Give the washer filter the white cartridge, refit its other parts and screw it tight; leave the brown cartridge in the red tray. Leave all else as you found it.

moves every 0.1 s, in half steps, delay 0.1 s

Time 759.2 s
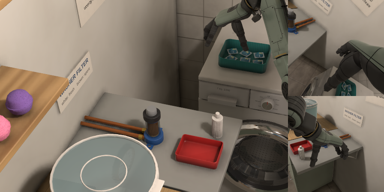C540 R554748610500600500407500537115t519487648i527625649m505626650r484626645e602742537

hold
R500494500
R500480500e500482500
R500464500e500464500
R500454500e499456503
R501452497e498458504
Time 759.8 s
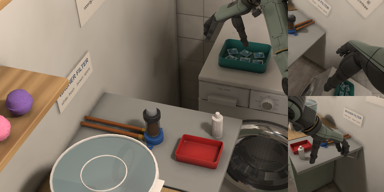C540 R554741610500600500407500537115t519487648i527625649m505626650r484626645e602736537

R500456500e499460503
R500462500e500460500
R500464500e501462497
R500474500e502464492
R500490500
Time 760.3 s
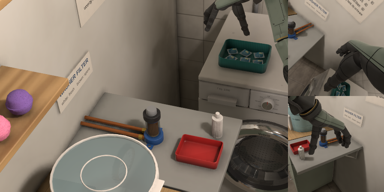C540 R554731610500600500407500537115t519487648i527625649m505626650r484626645e602725537

hold
hold
hold
R500498500
hold
Ri498500500m500490500r500497500
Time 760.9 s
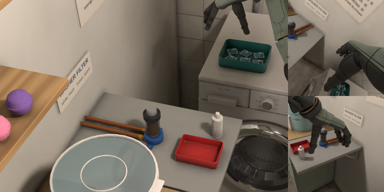C540 R554731610500600500407500537115t519487648i527625649m505626650r484626645e602724537

Ri496500500m500464493r500471500
Ri494500499m501438469r501436480
Ri494500499m502442451r502432450
Rm504467451r503457443
Rr502486460
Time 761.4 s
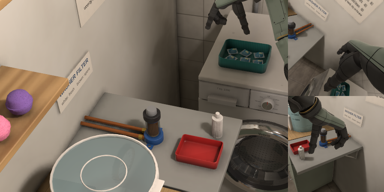C540 R554730610500600500407500537085t519487647i520625648m507557610r485553610e602724537

Rm500499489
Rm500500496r500499493
Rr500501495
hold
hold
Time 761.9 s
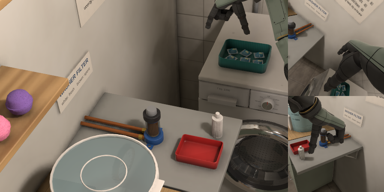C540 R554730610500600500407500537083t519487647i519625648m508553590r487548580e602724537

hold
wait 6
R490500492500504500500t500502501i500492502
R479504483500510500500t500505501i500488502
R463508469500518500500t500508501i500487501
R448510458500524500500t500510501i500489500
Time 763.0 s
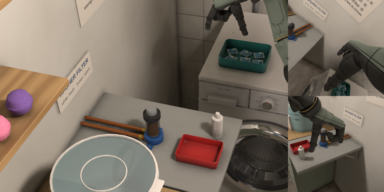C540 R551731608500600500409500542075t520490648i519615650m508553589r487549580e600726533

R434514448500530500500t500510501i500490500
R424518440500534500500i500495500
R419518436500536500500t500504498i500496500
R417516437500538500500t500503498
R417516437503538501500t500506499
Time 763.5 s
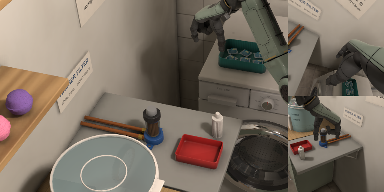C540 R531735592500600499427501568056t520502649i519603650m508553589r487549580e594731518

R419520436501538502500t500504500
R420520438500538500500t500501500
R421520439500536500500t500506500i501493500m500500499r500500499
R421518439501536502500t500502500i500500501m500499500r500499500
R422518441500538500500t500502500i500502500m500500501
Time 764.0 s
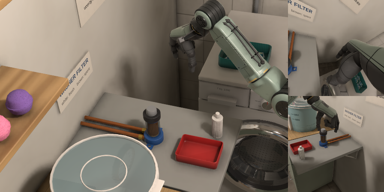C540 R509741575500600500456500590048t520509649i520599650m508553589r487549579e585730509

R424520440500538500500m500500501r500500501
R422520441498538501500
R424520440498536501500
R426520443500536500500
R435518449500532500500
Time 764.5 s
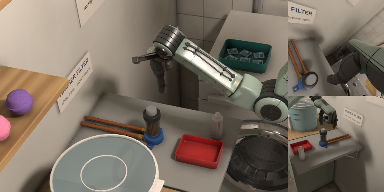C540 R488746558500600500490500600049t520509649i520603650m508553590r487548580e567724504

R445514457501526502500
R461510471499520503500
R476506482498512501500
R492502491
R499500498
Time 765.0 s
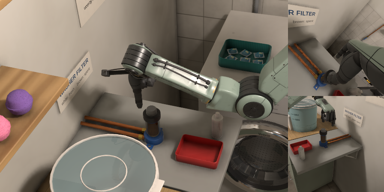C540 R476749550500600500510500599049t520509649i520603650m508553590r487548580e558719502

R501500502500500500500
hold
B499500500
B492500500
B481500500
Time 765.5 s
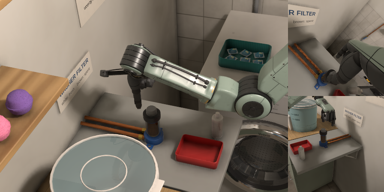C540 R477750550500600500510500599049t520509649i520603650m508553590r487548580e559719502

B473500500
B476500500
hold
hold
hold
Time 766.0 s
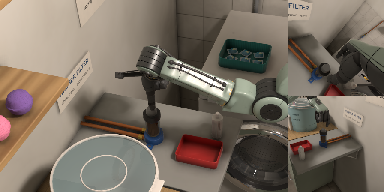C540 R488748545499600501510499599049t520510649i520603650m508553590r487548580e567719498

hold
hold
hold
hold
hold
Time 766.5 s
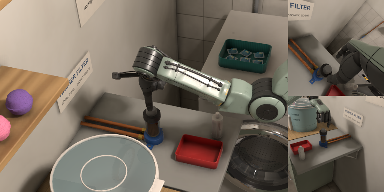C540 R486749546500600500510500599049t520510649i520603650m508553590r487548580e567719498

hold
hold
R502504499500504500500
R501510497500508500500
R496524498500514500500
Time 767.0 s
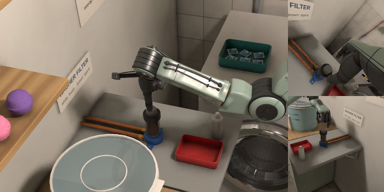C540 R486750546500600500512500599049t520510649i520603650m508553590r487548580e566718499

R492534498500520500500
R492536498500524500500
R496532498500524500500
R502530499500524500500
R502530499501526502500
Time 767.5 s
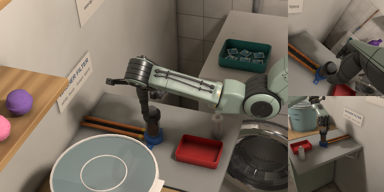C540 R484759546501600500532500595049t520510649i520603650m508553590r487548580e561715499

R500530500500524500500
R498526501500520500500
R498520501500516500500
R500512500500510500500
R502504499500506500500
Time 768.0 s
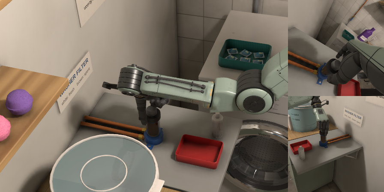C540 R484766546500600501550499587049t520510649i520603650m508553590r487548580e557711500

hold
hold
hold
R498500501500496500500t500502500i500498500
R500500500500492500500t500506500i500495500
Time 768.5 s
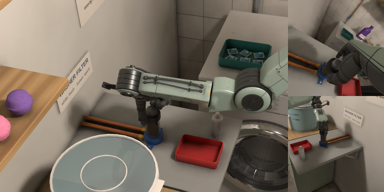C540 R484767546500600501550499586049t520510649i520603650m508553590r487548580e557711500

Ri500495500
R500500500500496500500t500505500i500495500
R497498499498496501500t500504500i500495500
R499500498498496501500t500504500i500495500
R500500500t500504500i500495500
